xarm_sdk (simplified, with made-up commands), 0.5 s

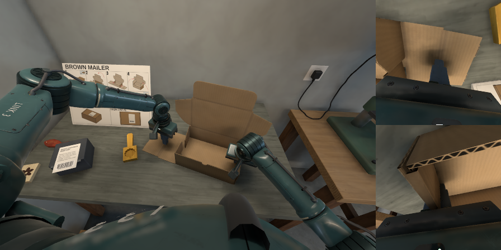R 490 -90 25, 34 -3 -94, 12 99 1, 9. L 504 235 30, 0 0 -100, 21 98 0, 0. Base. Head 15 46. Camera 107 21 589, 67 18 -72, 26 -96 0
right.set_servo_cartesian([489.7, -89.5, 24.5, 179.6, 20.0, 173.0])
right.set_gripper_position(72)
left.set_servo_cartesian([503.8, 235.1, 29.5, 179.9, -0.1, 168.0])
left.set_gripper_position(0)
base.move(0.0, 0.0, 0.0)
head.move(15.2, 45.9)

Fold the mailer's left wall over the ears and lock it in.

right.set_servo_cartesian([489.6, -89.9, 21.7, 179.5, 19.9, 172.7])
right.set_gripper_position(57)
left.set_servo_cartesian([539.8, 324.1, 25.1, 180.1, -0.1, 164.6])
